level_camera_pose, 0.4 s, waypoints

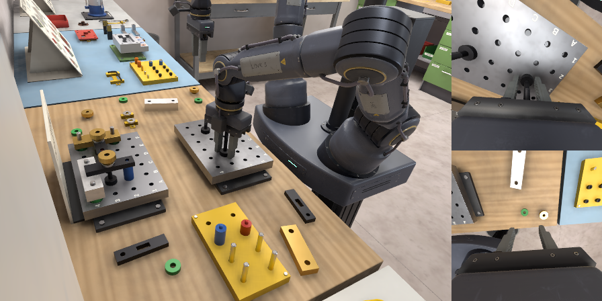R -61 367 1078, 0 100 0, -47 0 88, 50. L 37 480 687, 0 100 0, 77 0 -63, 33. Base. Camera 540, 5 57 82, 100 -8 0
R485592519500600500453500588050 L509620422500600500577500437033 B500500500

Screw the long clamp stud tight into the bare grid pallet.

R485592520 L509620422500600500598500519033
